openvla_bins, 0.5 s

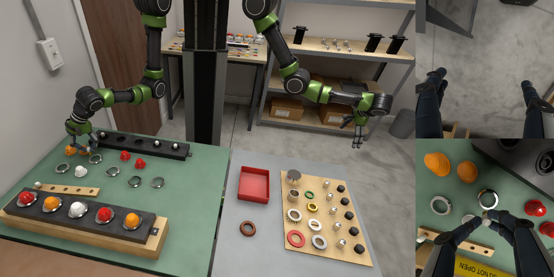R -508 42 964, -4 77 64, 92 -22 32, 9, tips 0 -13 145, 12 13 146, -12 13 146. L 705 -15 1136, -3 76 65, -1 -65 76, 126, tips 0 75 145, 12 -74 147, -12 -74 147. Camera 761, 3 -76 -65

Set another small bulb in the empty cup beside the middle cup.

177 87 189 128 132 132 0 128 128 128 128 128 128 128 128 128 128 128 128 128 128 128 255 128 128 128 128 128 128 128 128 128
